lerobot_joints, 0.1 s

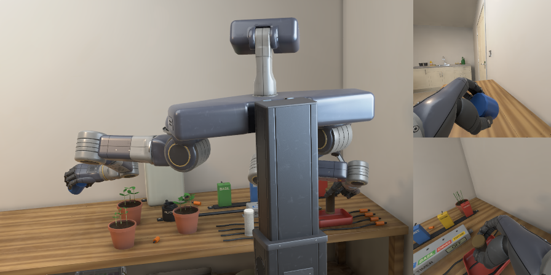R joints -25 58 129 131 15 -102 -39, 357 -347 109, 63 41 -66, 54 -84 0, 27, tips 15 25 124, 24 65 125, 6 67 125, -10 43 55, -22 42 51. L joints 52 88 -116 76 14 -75 152, 640 502 173, 67 35 -66, 1 -89 -45, 47, tips 15 -17 124, 21 -78 125, 4 -79 125, -13 -71 121, -28 -73 109. Torso joints 615. Base. Camera -1425 520 754, 95 -23 -21, -25 -97 -5
{"right_j1.pos": -25.3, "right_j2.pos": 58.0, "right_j3.pos": 128.9, "right_j4.pos": 130.9, "right_j5.pos": 15.3, "right_j6.pos": -102.1, "right_j7.pos": -39.5, "right_grip.pos": 28, "right_thumb_x.pos": 15.3, "right_thumb_y.pos": 24.7, "right_thumb_z.pos": 124.1, "right_index_x.pos": 23.9, "right_index_y.pos": 65.5, "right_index_z.pos": 125.4, "right_middle_x.pos": 5.8, "right_middle_y.pos": 66.9, "right_middle_z.pos": 125.1, "right_ring_x.pos": -10.2, "right_ring_y.pos": 42.5, "right_ring_z.pos": 55.5, "right_little_x.pos": -21.9, "right_little_y.pos": 41.7, "right_little_z.pos": 50.9, "left_j1.pos": 52.2, "left_j2.pos": 87.7, "left_j3.pos": -115.8, "left_j4.pos": 76.0, "left_j5.pos": 13.6, "left_j6.pos": -75.3, "left_j7.pos": 151.5, "left_grip.pos": 49, "left_thumb_x.pos": 15.5, "left_thumb_y.pos": -16.6, "left_thumb_z.pos": 124.2, "left_index_x.pos": 20.8, "left_index_y.pos": -77.9, "left_index_z.pos": 125.3, "left_middle_x.pos": 4.0, "left_middle_y.pos": -78.6, "left_middle_z.pos": 125.5, "left_ring_x.pos": -12.6, "left_ring_y.pos": -71.1, "left_ring_z.pos": 121.2, "left_little_x.pos": -27.7, "left_little_y.pos": -73.1, "left_little_z.pos": 108.8, "t1.pos": 614.7, "forward.pos": 0.0, "left.pos": 0.0, "turn_left.pos": 0.0}

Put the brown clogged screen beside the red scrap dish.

{"right_j1.pos": -26.2, "right_j2.pos": 57.4, "right_j3.pos": 132.0, "right_j4.pos": 128.7, "right_j5.pos": 17.3, "right_j6.pos": -99.9, "right_j7.pos": -42.0, "right_grip.pos": 12, "right_thumb_x.pos": 16.9, "right_thumb_y.pos": 41.5, "right_thumb_z.pos": 120.1, "right_index_x.pos": 22.7, "right_index_y.pos": 56.9, "right_index_z.pos": 123.1, "right_middle_x.pos": 6.3, "right_middle_y.pos": 59.5, "right_middle_z.pos": 122.9, "right_ring_x.pos": -10.5, "right_ring_y.pos": 42.4, "right_ring_z.pos": 55.6, "right_little_x.pos": -21.5, "right_little_y.pos": 41.6, "right_little_z.pos": 50.9, "left_j1.pos": 52.2, "left_j2.pos": 87.7, "left_j3.pos": -115.8, "left_j4.pos": 76.1, "left_j5.pos": 13.6, "left_j6.pos": -75.4, "left_j7.pos": 151.5, "left_grip.pos": 33, "left_thumb_x.pos": 18.4, "left_thumb_y.pos": -51.7, "left_thumb_z.pos": 114.1, "left_index_x.pos": 19.6, "left_index_y.pos": -58.8, "left_index_z.pos": 121.3, "left_middle_x.pos": 5.2, "left_middle_y.pos": -63.7, "left_middle_z.pos": 121.5, "left_ring_x.pos": -12.7, "left_ring_y.pos": -71.0, "left_ring_z.pos": 121.2, "left_little_x.pos": -27.6, "left_little_y.pos": -73.0, "left_little_z.pos": 108.8, "t1.pos": 614.7, "forward.pos": -0.1, "left.pos": -0.1, "turn_left.pos": 0.0}
